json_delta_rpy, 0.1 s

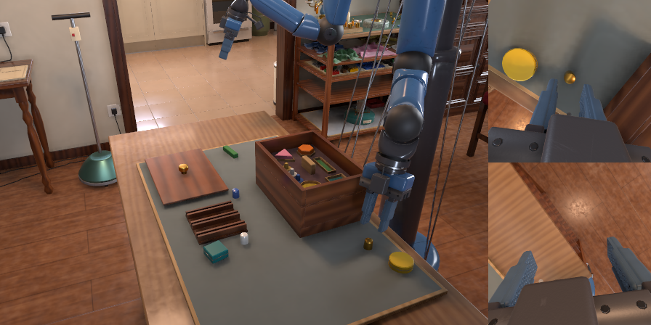R 471 -343 1022, 32 -10 -94, -31 -95 0, 94. L 300 506 855, 23 16 -96, 57 -82 0, 31. Base. Camera 726 1176 1436, -18 -85 -50, -98 21 -2

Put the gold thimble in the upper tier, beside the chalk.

{"left": {"position": {"x": 1.9, "y": 1.3, "z": -7.3}}}
